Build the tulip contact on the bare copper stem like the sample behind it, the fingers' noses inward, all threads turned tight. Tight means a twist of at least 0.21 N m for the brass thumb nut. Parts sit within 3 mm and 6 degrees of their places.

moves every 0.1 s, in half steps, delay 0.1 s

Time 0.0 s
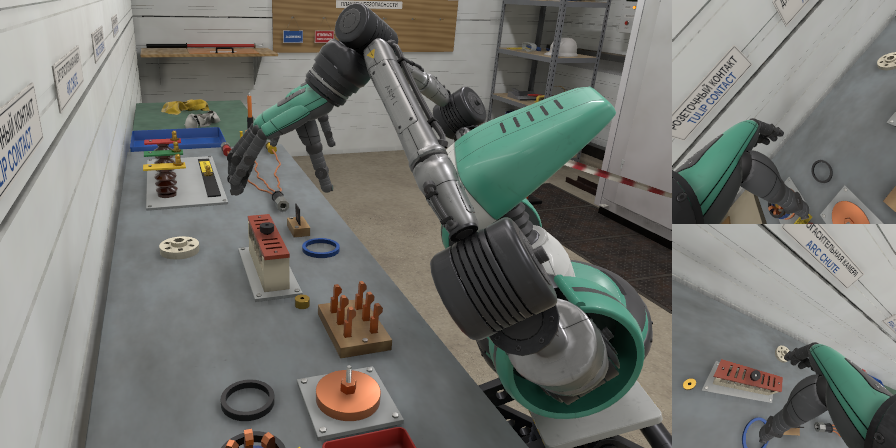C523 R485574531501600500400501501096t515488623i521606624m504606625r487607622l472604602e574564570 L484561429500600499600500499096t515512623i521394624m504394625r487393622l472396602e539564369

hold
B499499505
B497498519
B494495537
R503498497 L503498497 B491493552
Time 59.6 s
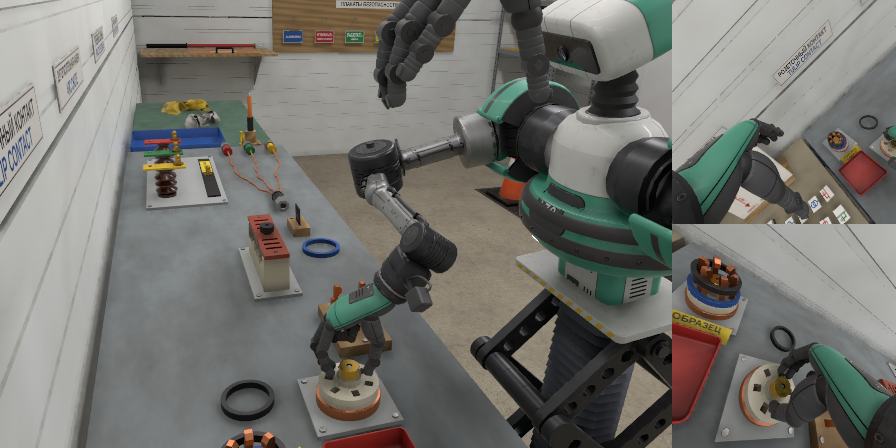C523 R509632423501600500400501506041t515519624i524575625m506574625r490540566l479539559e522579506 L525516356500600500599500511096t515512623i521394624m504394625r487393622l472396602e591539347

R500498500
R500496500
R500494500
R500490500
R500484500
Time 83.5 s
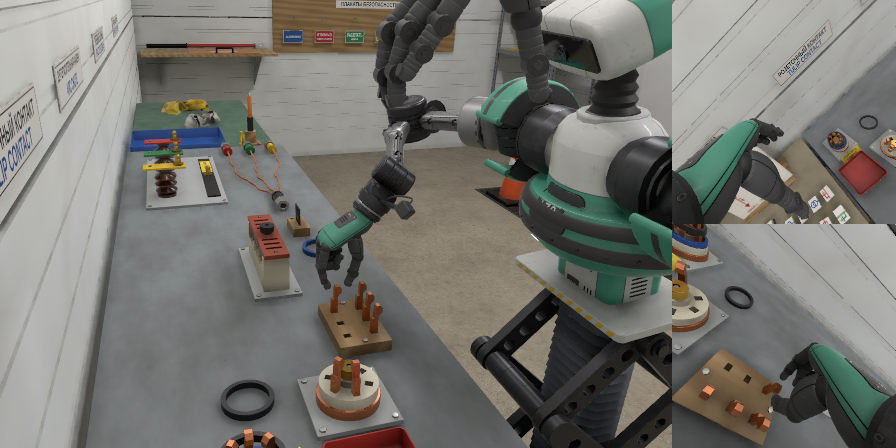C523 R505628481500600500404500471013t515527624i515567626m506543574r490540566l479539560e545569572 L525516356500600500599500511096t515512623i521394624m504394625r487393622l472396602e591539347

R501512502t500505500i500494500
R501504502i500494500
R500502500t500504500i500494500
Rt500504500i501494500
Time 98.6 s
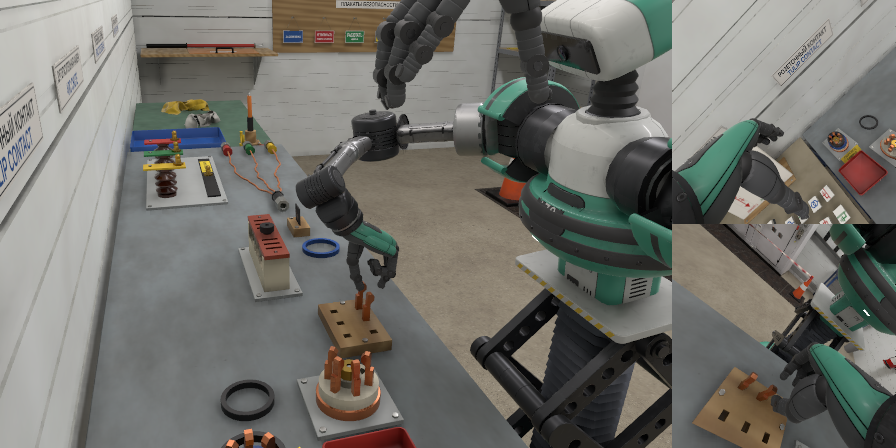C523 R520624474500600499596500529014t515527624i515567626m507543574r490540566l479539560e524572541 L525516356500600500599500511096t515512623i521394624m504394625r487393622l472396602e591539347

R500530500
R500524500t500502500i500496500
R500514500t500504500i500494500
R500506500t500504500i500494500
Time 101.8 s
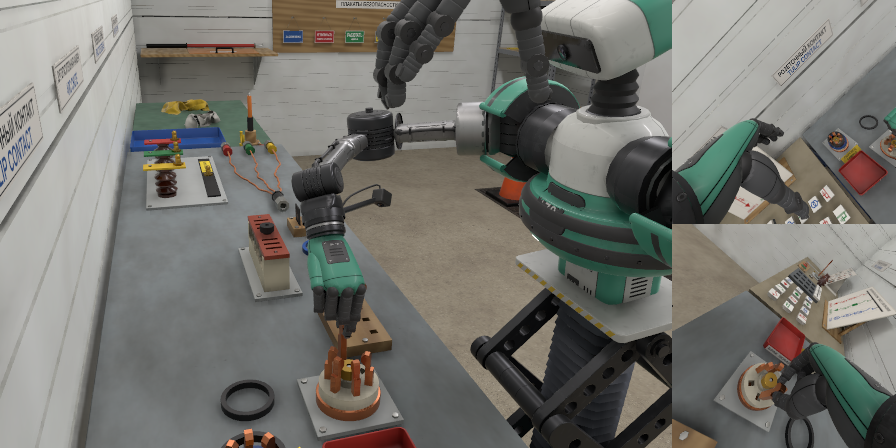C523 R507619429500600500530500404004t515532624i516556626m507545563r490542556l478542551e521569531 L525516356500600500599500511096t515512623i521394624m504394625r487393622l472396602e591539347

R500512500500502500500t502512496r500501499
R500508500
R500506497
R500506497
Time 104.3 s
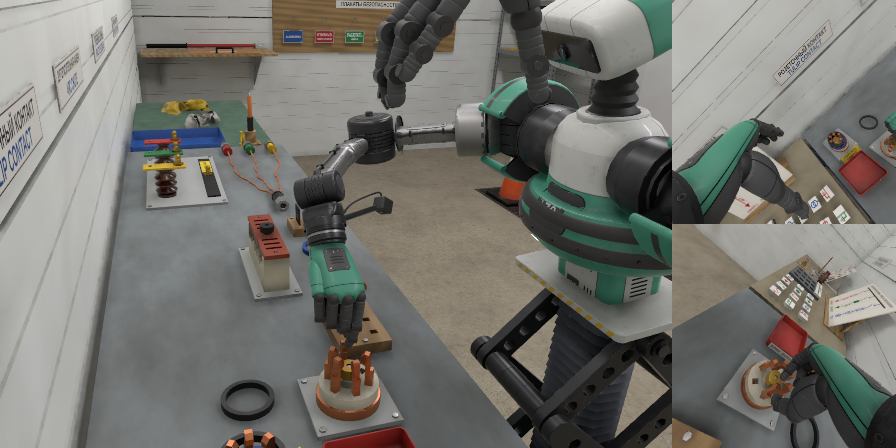C523 R507620431500600500532500405013t515527624i515567625m506543572r490539563l478539559e521571532 L525516356500600500599500511096t515512623i521394624m504394625r487393622l472396602e591539347

R516490593500426500500m500500502r500500502e508504529
R518510607500414500500r500501502e510510528
R520518610502408499500e508508522
R520518610503408500500e507504518
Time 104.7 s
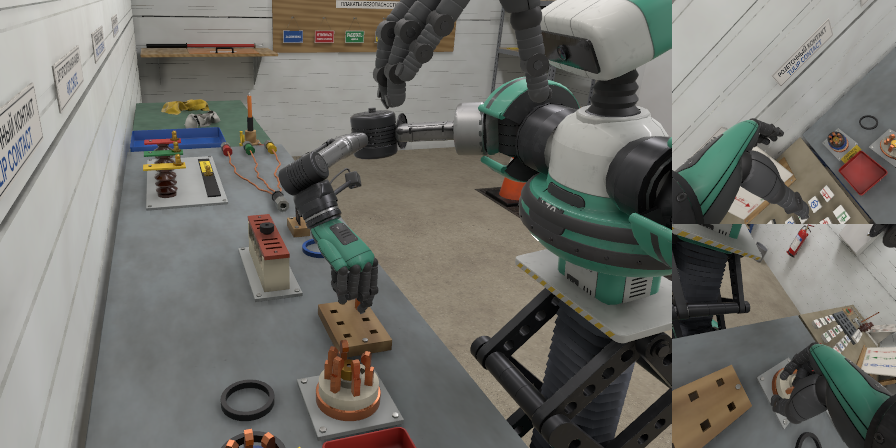C523 R511619451499600499578500437014t515527624i515567625m507543574r490540565l478539559e523570539 L525516356500600500599500511096t515512623i521394624m504394625r487393622l472396602e591539347

R520518610503408500500e508504519
R519518606503412500500e509498524
R517516597503420497500
R513512580503434497500
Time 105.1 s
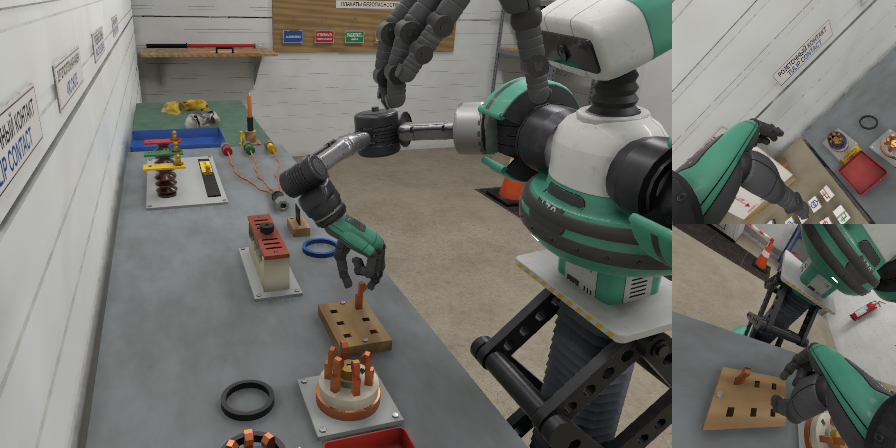C523 R515622473499600499600501498014t515527624i515567625m507543574r490540566l478539559e525571544 L525516356500600500599500511096t515512623i521394624m504394625r487393622l472396602e591539347

R510510556503452500500
R507506533503472500500
R503504516503488500500
R501502504
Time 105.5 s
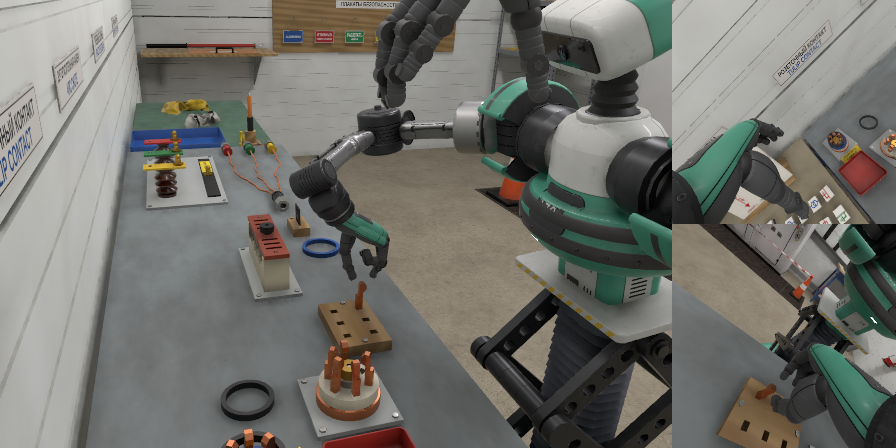C523 R517624484500600499596500528014t515527624i515567625m507543574r490540566l478539559e527571548 L525516356500600500599500511096t515512623i521394624m504394625r487393622l472396602e591539347

hold
hold
R500512500
R500524500
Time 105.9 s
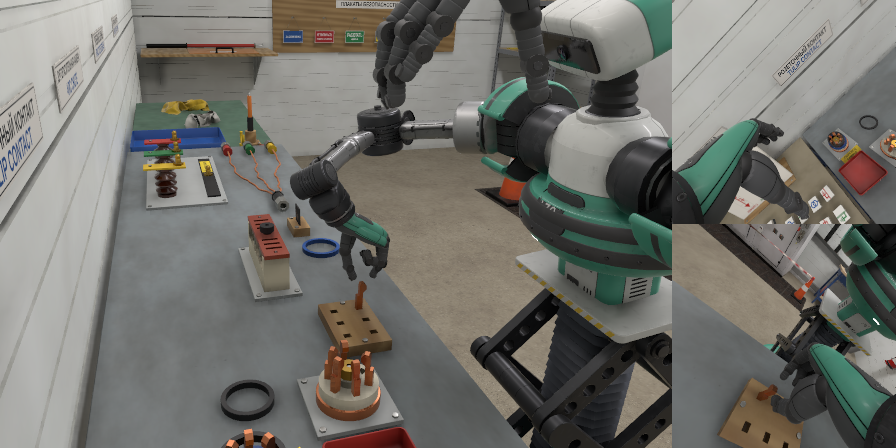C523 R517624484499600500596501529014t515527624i515567625m507543574r490540566l478539559e527571548 L525516356500600500599500511096t515512623i521394624m504394625r487393622l472396602e591539347

R503528500
R501524502t500502500i500498500
R500516500t500504500i500496500
hold
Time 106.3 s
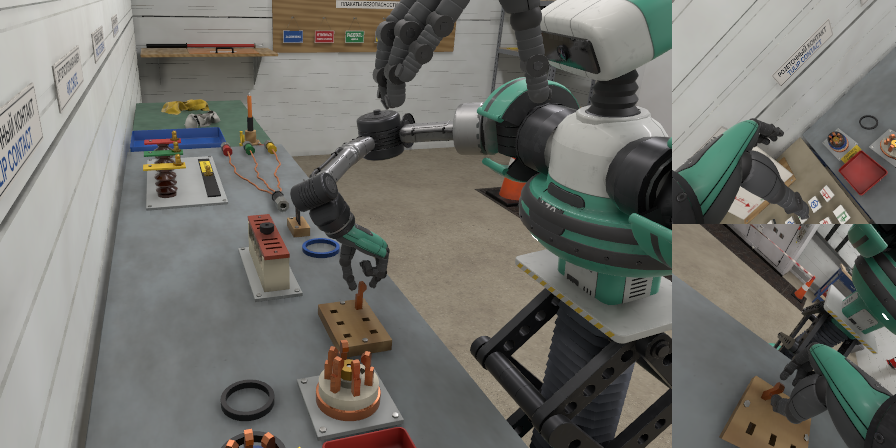C523 R517630484500600500596500529013t515527624i515566625m507543574r490540566l478539559e527573548 L525516356500600500599500511096t515512623i521394624m504394625r487393622l472396602e591539347

R500502500t500503500i500496500
Rt500503500i500496500
Ri500496500
Rt499503500i500496500
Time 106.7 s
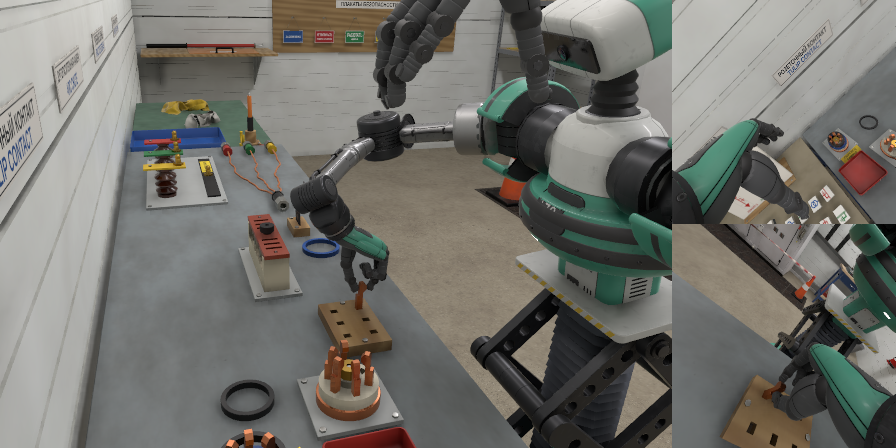C523 R517631484500600500596500529006t515532624i516561625m507543574r490540566l478539559e527573548 L525516356500600500599500511096t515512623i521394624m504394625r487393622l472396602e591539347

Rt500503500i501496500
Rt500499500i500499500
R500496500t501504499i501496498m500500499r500500499
R500476500t501508498i501492497m500500497r500500497l501500498
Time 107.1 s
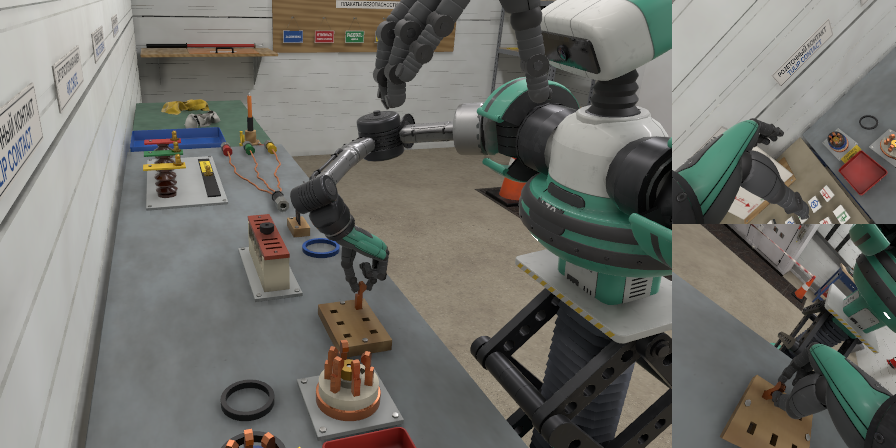C523 R517631484500600500596500529005t515532624i516559626m507543574r490540566l478539559e527573548 L525516356500600500599500511096t515512623i521394624m504394625r487393622l472396602e591539347

R502454499500504500500t501511497i501490497e498478504
R502440496499530498500m500500497r500500497l501501497e504474517
R501438494499560498500t501511497i502490497m500500497r500500497e514478533
R499456493499584498500m500500497r500500497l500500498e525486547
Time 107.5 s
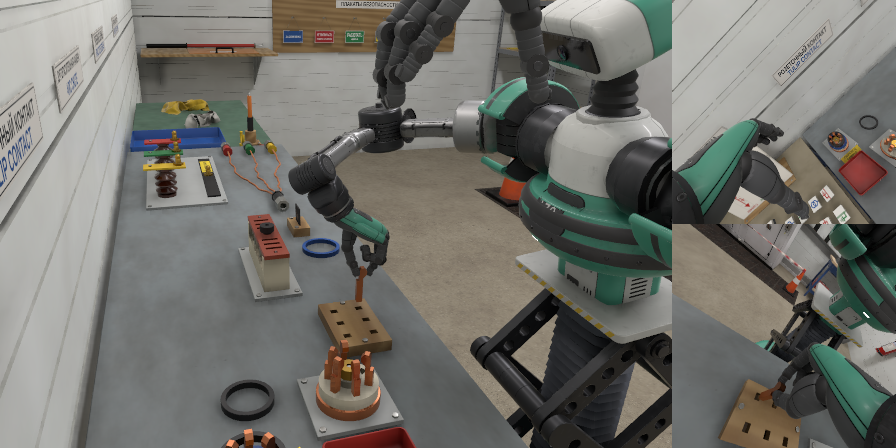C523 R517621483500600500599500513002t515534624i516558625m507544571r490540562l479540556e527570550 L525517356500600500599500511096t515512623i521394624m504394625r487393622l472396602e591539347

R500478490500598500500m500500497r500500497l500500498e537492558
R500492490499604498500m500500497r500500497l500500498e546492566
R500494490499604498500
R500494490499604498500m500500497r500501498l500501498
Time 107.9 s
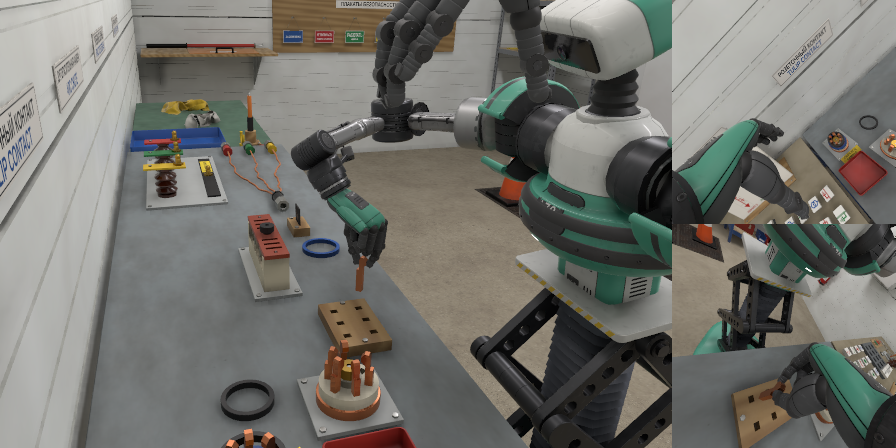C523 R517616481500600500583500444002t515534624i516558625m507544567r491540559l479540554e535567561 L525516356500600500599500511096t515512623i521394624m504394625r487393622l472396602e591539347

R500492487498606501500
R499492480498606501500
R500492469498602501500m500501498r499501499l500501498
R497492446498592501500
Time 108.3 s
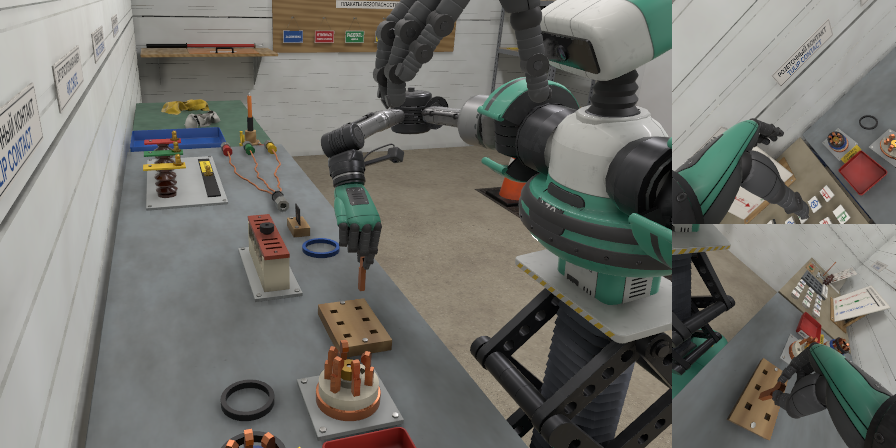C523 R517614478500600501519501402002t515534624i516558625m507544565r491541557l478541552e547565573 L525516356500600500599500511096t515512623i521394624m504394625r487393622l472396602e591539347

R495490424498582501500e467496473
R494488401498568501500r500502499e435498442
R493488384497554503500
R493488374498544501500
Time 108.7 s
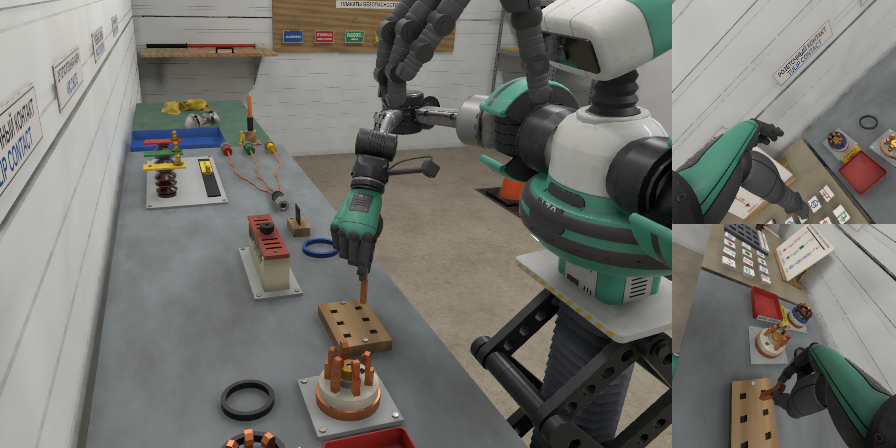C523 R516612460501600501463501407003t515534624i516558625m507545563r490543556l478542551e541564569 L525516356500600500599500511096t515512623i521394624m504394625r487393622l472396602e591539347

R493488371498540501500
R494496379500536503500
R496514394500532503500e455508382
R497528427500522503500e476512417
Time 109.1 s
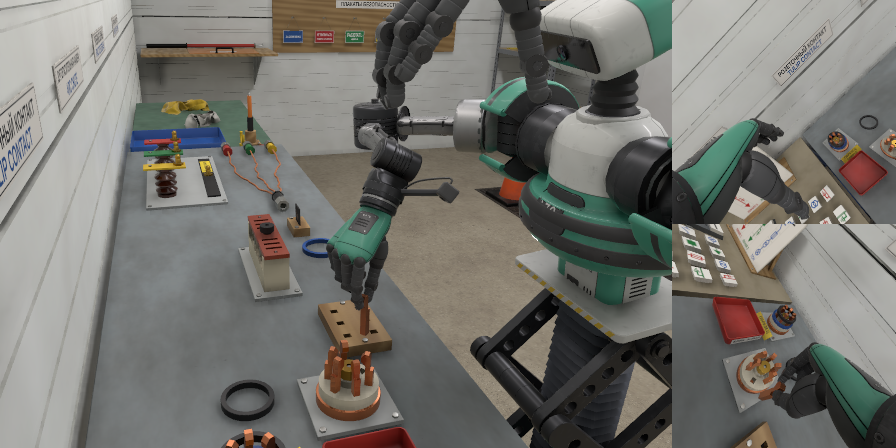C523 R514612434501600500438501421003t515534624i516558625m507545563r490543556l478542550e524566543 L525516356500600500599500511096t515512623i521394624m504394625r487393622l472396602e591539347

R498538466e491516461
R501534492
R501518502
hold
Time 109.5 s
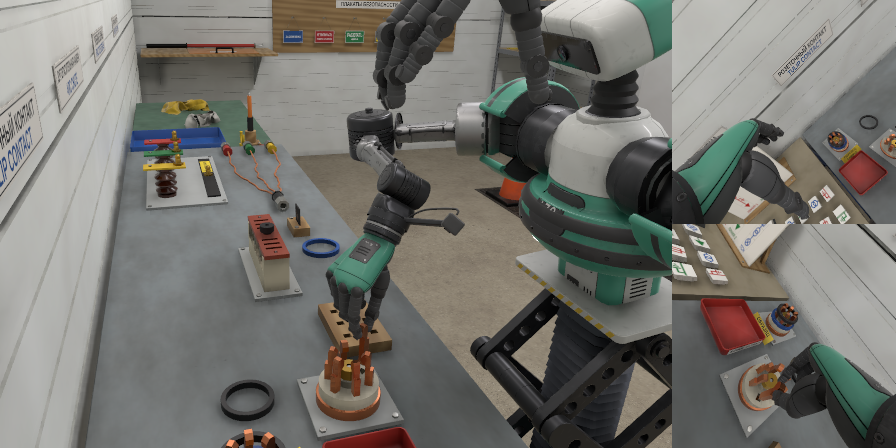C523 R513618428500600500433500426003t515534624i516558625m507545563r490543556l478542550e521569531 L525516356500600500599500511096t515512623i521394624m504394625r487393622l472396602e591539347

hold
hold
R499504498500504500500t502511497
R497510500500508500500
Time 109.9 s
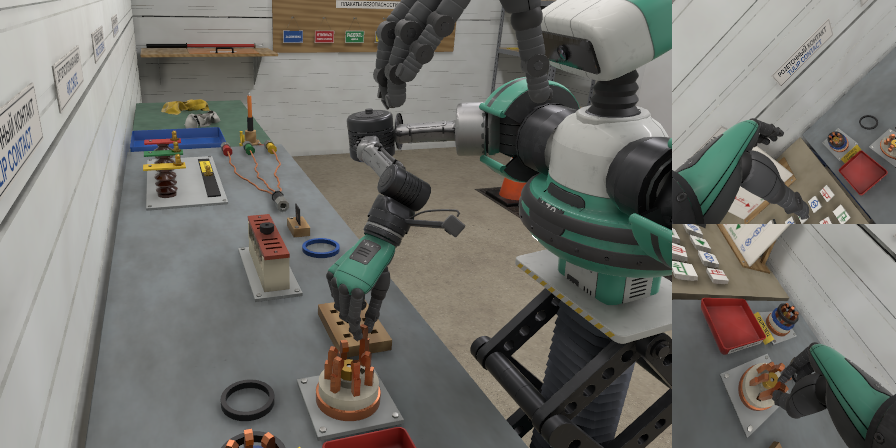C523 R513619428500600500433500426003t515534624i516558625m507545563r490543556l478542550e521569532 L525516356500600500599500511096t515512623i521394624m504394625r487393622l472396602e591539347

R498512501500506500500
R498512501
R498510501
R498506501
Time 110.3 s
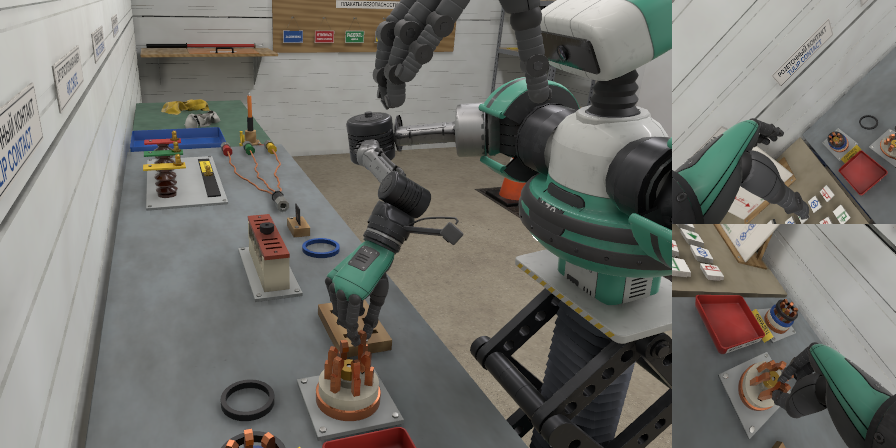C523 R513621428500600500430500428003t516534624i516558625m507545563r490543556l478542550e521571531 L525516356500600500599500511096t515512623i521394624m504394625r487393622l472396602e591539347

R498506501
R500506500
R500502500
hold
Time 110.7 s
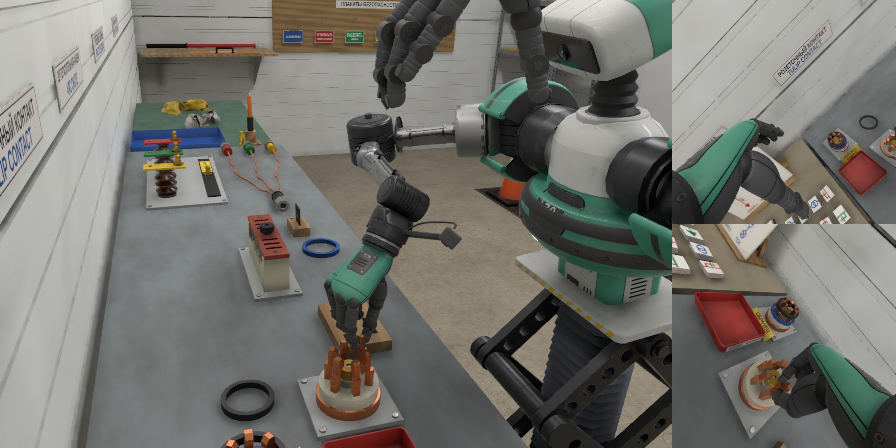C523 R513623428500600500430500428003t516534624i516558625m507545563r490543556l478542550e521572531 L525516356500600500599500511096t515512623i521394624m504394625r487393622l472396602e591539347

hold
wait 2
R500506500
R502514499
R502516499
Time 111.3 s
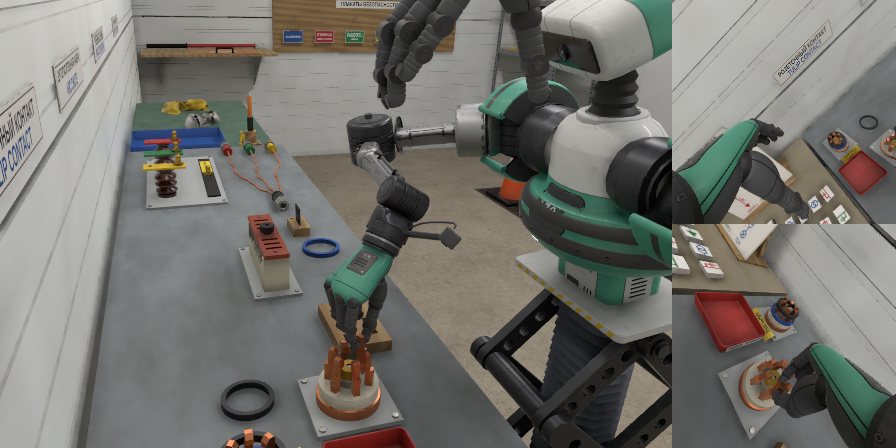C523 R512623428500600500430500428003t516534624i516558625m507545563r490543556l478542550e521572531 L525516356500600500599500511096t515512623i521394624m504394625r487393622l472396602e591539347

R502514499t502508498i501492498
R502510499t500503499i500497499
R500504500t500499500i500501500
Rt500499500
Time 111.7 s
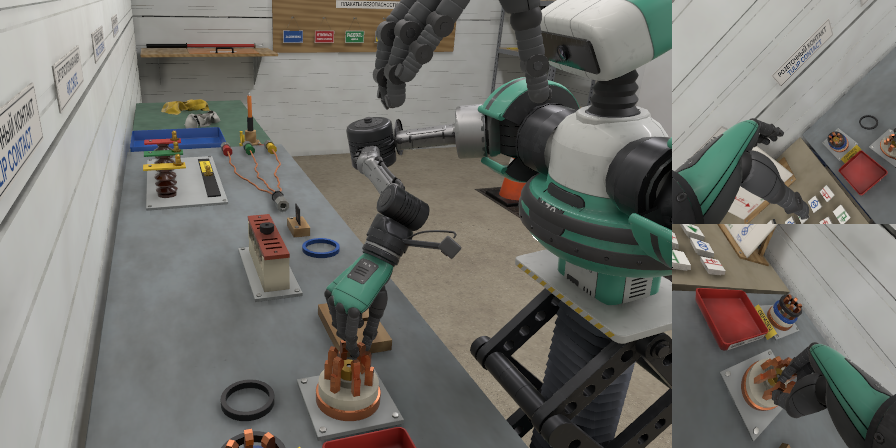C523 R513626427500600500430500428003t516534624i516559626m507545563r490543556l478542550e521573531 L525516356500600500599500511096t515512623i521394624m504394625r487393622l472396602e591539347

Rt500498500i500502500
Rt500498500i500502500
Rt500495500i500505500m500500502r500499501l500499501
Rt499497500i499505500m500499505r500499502l501497503
Rt499498500m500499504r500498506l500499504
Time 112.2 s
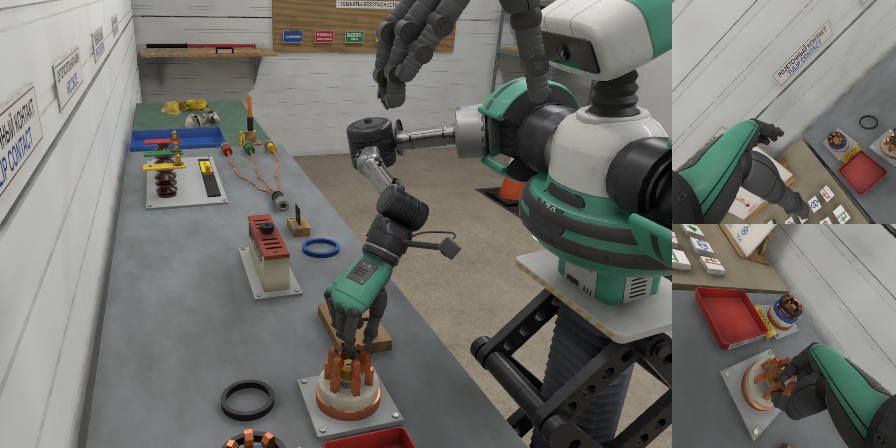C523 R513627427500600500430500428009t516530624i516562626m507545564r490543556l478542551e521573531 L525516356500600500599500511096t515512623i521394624m504394625r487393622l472396602e591539347

R501498502m500498505r500499504l500499503
R501478502m500498504r500499506l500499505
R501456504t500498500i500501500m500499504r500499505
R497446531t500493500i500507500r500499503l501500504e503468532
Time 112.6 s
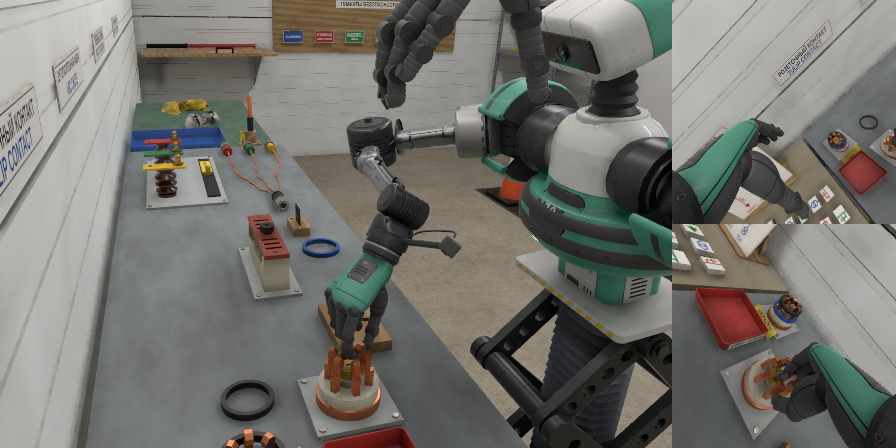C523 R513625428500600500430500428011t515528624i515566626m507542570r490541562l478539555e521573531 L525516356500600500599500511096t515512623i521394624m504394625r487393622l472396602e591539347

R492450566t500487500i500512500m499501502r500500502l501500502e515468568
R487474598t500484500i500516500e531480598
R485502618t500483500i500517500m500501502e550492614
R486520625t500482500i500517500e566494622
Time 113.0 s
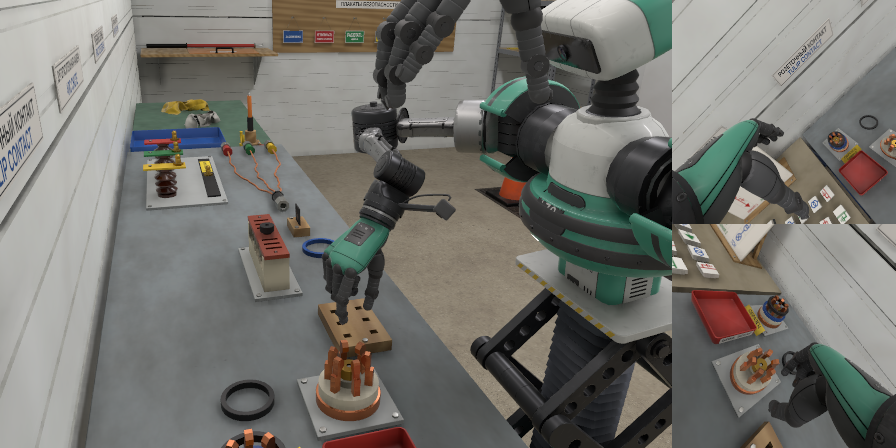C523 R511616440500600500430500428029t515516624i515578626m506543573r490540566l479539559e524567544 L525516356500600500599500511096t515512623i521394624m504394625r487393622l472396602e591539347

R486522625t500482500i500514500
R485522624500498500500t500485499i500513499
R485522624t500489498i500511498
R485522626
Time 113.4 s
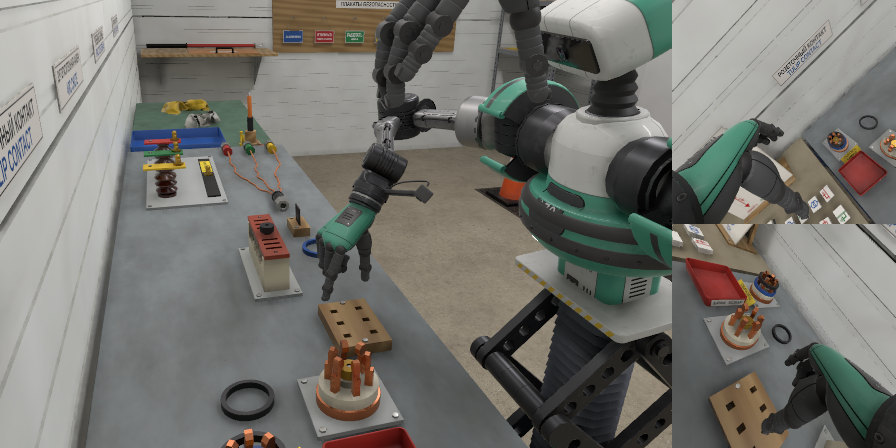C523 R508620467500600499431499428063t515493625i515599626m507543574r490540566l479539559e542566569 L525516356500600500599500511096t515512623i521394624m504394625r487393622l472396602e591539347

R485522626503500500500
R483522625
R485522624
R485522624502498499500
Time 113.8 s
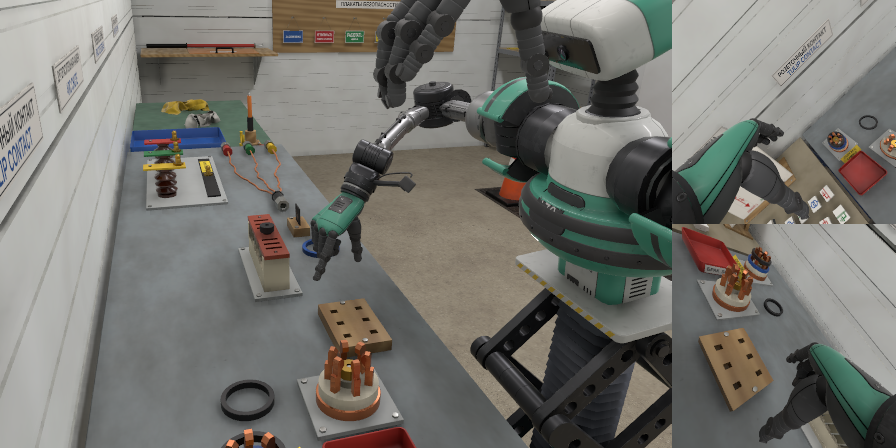C523 R505625494500600500431499428071t515488623i515604624m507543574r490540566l479539559e564562584 L525516356500600500599500511096t515512623i521394624m504394625r487393622l472396602e591539347

R485522626e575484519
R485522626e568490514
R485520624
R485520624500498500500
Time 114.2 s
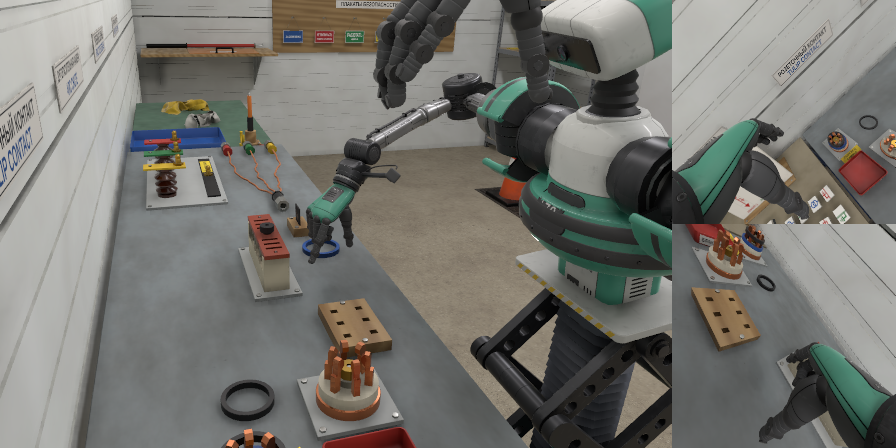C523 R502630521500600500431500427071t515488623i515604624m507543574r490540566l479539559e582558588 L525516356500600500599500511096t515512623i521394624m504394625r487393622l472396602e591539347

R485522624
R484520616
R488518605
R491514580
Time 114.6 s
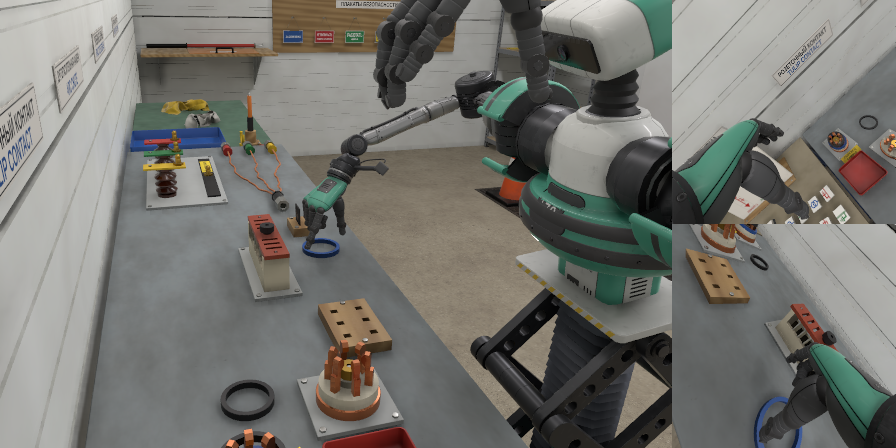C523 R498634548500600499432499427071t515488623i515604624m507543574r490540566l479539559e588557589 L525516356500600500599500511096t515512623i521394624m504394625r487393622l472396602e591539347

R493508555
R497504528
hold
hold
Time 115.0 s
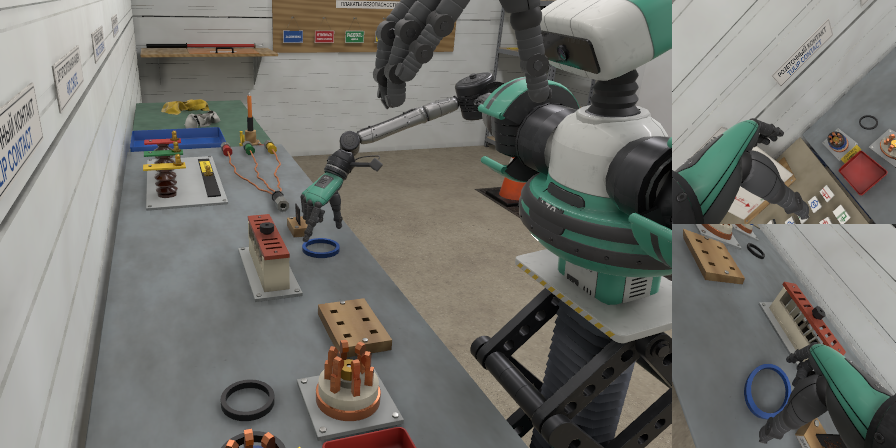C523 R497637561500600499432499427071t515488623i515604624m507543574r490540566l479539559e588558589 L525516356500600500599500511096t515512623i521394624m504394625r487393622l472396602e591539347

hold
hold
hold
Ri501501499m499500505r500499502
Ri503502500m499505523r500498515l501498506
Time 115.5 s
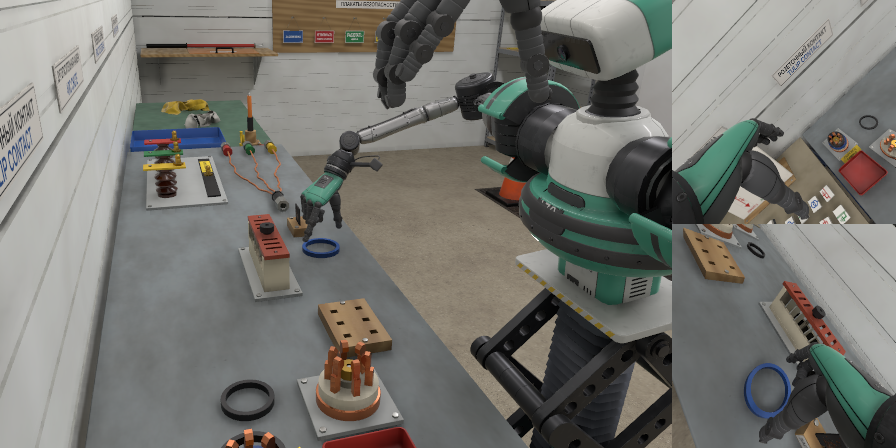C523 R497637561500600500432500427071t515488623i515604624m506543574r490540566l479539559e588558589 L525516356500600500599500511096t515512623i521394624m504394625r487393622l472396602e591539347

Ri505502500m498528544r497515543l500502529
Rm498551543r496548552l496528547
Rm498555524r497561536l493557537
Ri501500500m501535506r500546511l492560512
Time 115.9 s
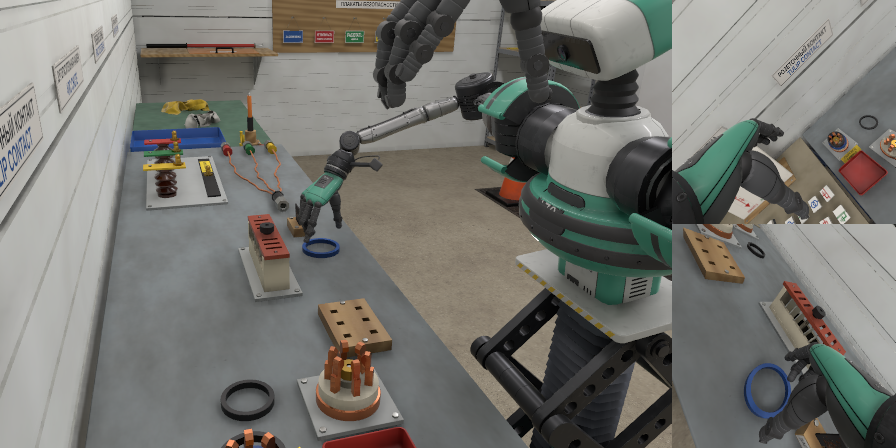C523 R497637561500600500432500427091t515488623i520606624m503581624r487569619l478553602e588558589 L525516356500600500599500511096t515512623i521394624m504394625r487393622l472396602e591539347

Rm500516499r501522500l497536495
Rr501511498l499515494
Rr500506499l500506497
Rm500501500
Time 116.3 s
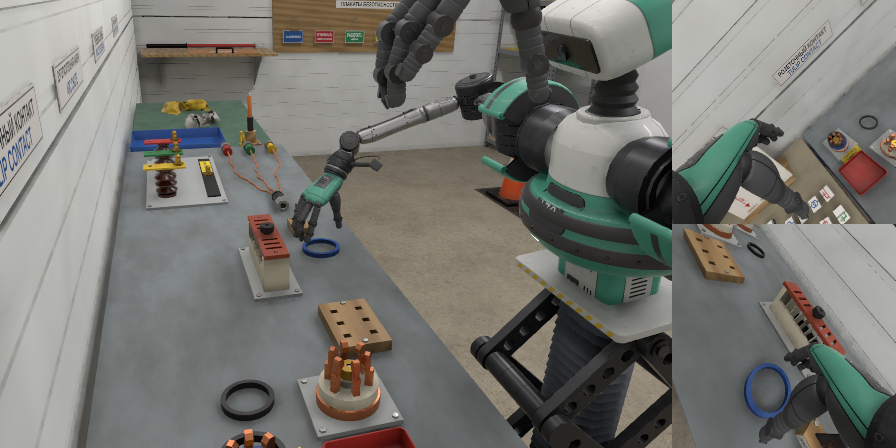C523 R497637561500600500432500427096t515488623i521604625m504606625r488605622l472603603e588558589 L525516356500600500599500511096t515512623i521394624m504394625r487393622l472396602e591539347

R502504499
R501520494
R500534490500498500500
R499538493
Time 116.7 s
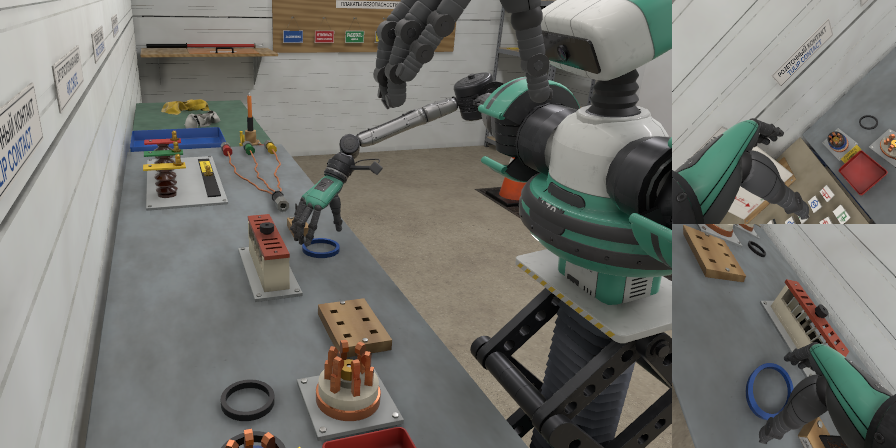C523 R497640560500600500432500427096t515488623i521604625m504606625r487607622l472605602e588558589 L525516356500600500599500511096t515512623i521394624m504394625r487393622l472396602e591539347

R500532497t500508501i500497500m500496500r500497500l500498501
R502518499t500510501i500491500m500490500r500491500l501493504
R500506500t500508501i500490500m500487500r500488500l501492504
Rt500506500i500504498m500494500r500495500l500493503
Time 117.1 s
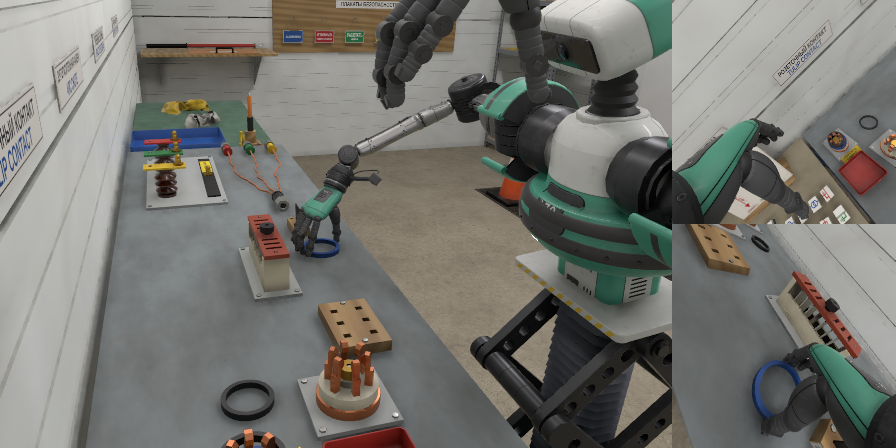C523 R497645559500600500433500426089t515495624i521598626m504599625r487600622l472600605e585559589 L525516356500600500599500511096t515512623i521394624m504394625r487393622l472396602e591539347

R500502500t500505501i500503500m500500501r500495500l500497501
Rt500511501i500497501m500499500l500498501
R502500499t500515502i500491502m500495501
Rt500517501i500491501m500493500e506504501
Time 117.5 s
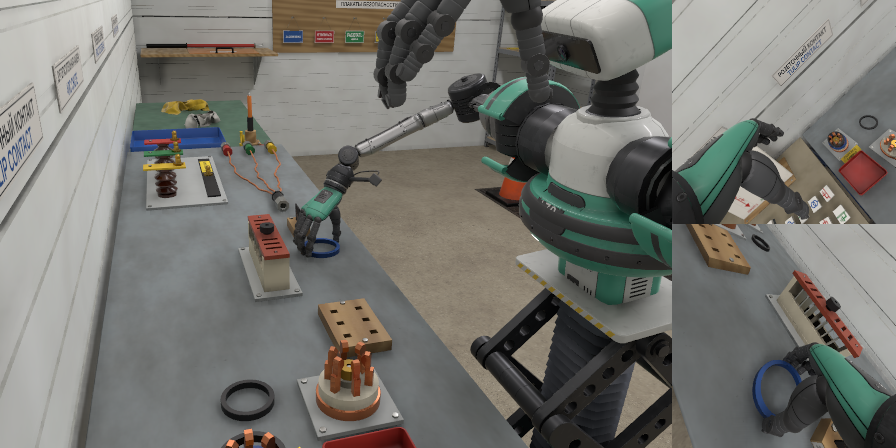C523 R497645559500600500433500426087t515497624i521599625m504599625r487594622l472595607e585559589 L525516356500600500599500511096t515512623i521394624m504394625r487393622l472396602e591539347

R500500500
Rr500498500
R500494500
R500474500
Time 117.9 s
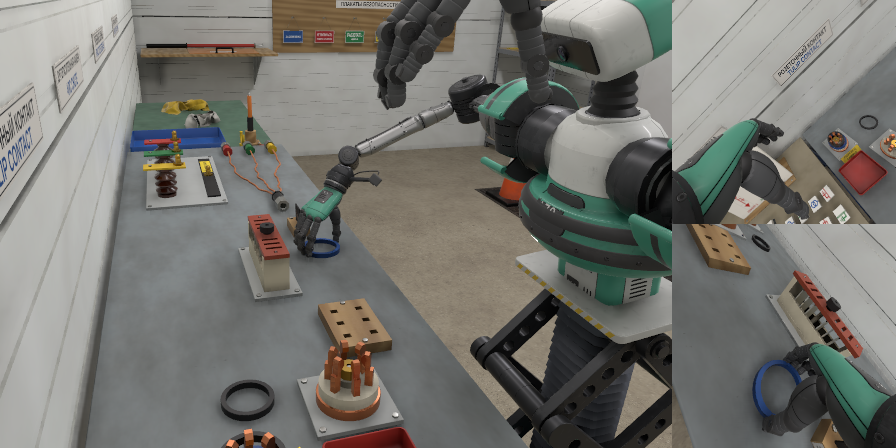C523 R497645559500600500433500426086t515498624i521598625m504598625r487593622l472594607e585560589 L525516356500600500599500511096t515512623i521394624m504394625r487393622l472396602e591539347

R500446500
R502414499
R503394487
R506396457e524492501
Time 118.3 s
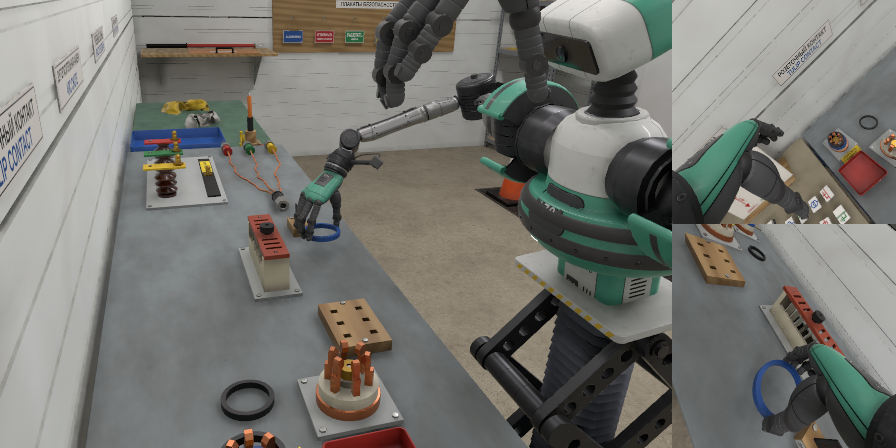C523 R497632559500600500433500426086t515498624i521598625m504598625r487593622l472594607e589558589 L525516356500600500599500511096t515512623i521394624m504394625r487393622l472396602e591539347

R508418421e510496500
R509452394e489494499
R512484379e473498499
R511494372e459500497
